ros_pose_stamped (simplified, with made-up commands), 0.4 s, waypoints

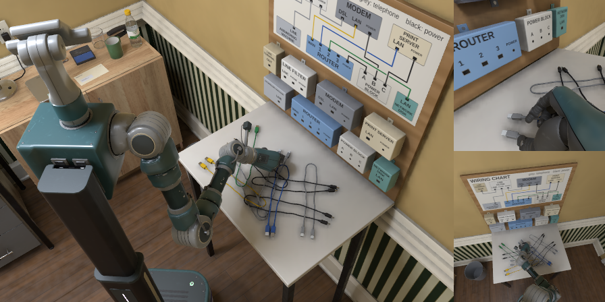R 371 -496 41, 65 -25 -72, -36 -93 0, 11, tips 15 28 125, 15 65 125, 6 44 74, -10 40 66, -22 39 59. Base. Camera -626 -485 1248, 64 11 -76, 8 -99 -8
pose: {position: {x: 0.3709, y: -0.4956, z: 0.0414}, orientation: {x: 0.911, y: -0.170, z: 0.370, w: 0.069}}
gripper: {position: 0.0111}
thumb: {thumb_x: 0.0148, thumb_y: 0.0283, thumb_z: 0.1247}
index: {index_x: 0.0152, index_y: 0.0651, index_z: 0.1251}
middle: {middle_x: 0.0062, middle_y: 0.0437, middle_z: 0.0742}
ring: {ring_x: -0.0101, ring_y: 0.0403, ring_z: 0.0658}
little: {little_x: -0.0216, little_y: 0.0386, little_z: 0.0592}
base: {forward: 0.0000, left: 0.0000, turn_left: 0.000}

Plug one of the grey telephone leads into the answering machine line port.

pose: {position: {x: 0.3940, y: -0.5026, z: 0.0308}, orientation: {x: 0.915, y: -0.150, z: 0.371, w: 0.059}}
gripper: {position: 0.0108}
index: {index_x: 0.0147, index_y: 0.0649, index_z: 0.1255}
middle: {middle_x: 0.0062, middle_y: 0.0436, middle_z: 0.0741}
ring: {ring_x: -0.0102, ring_y: 0.0404, ring_z: 0.0656}
little: {little_x: -0.0214, little_y: 0.0386, little_z: 0.0593}
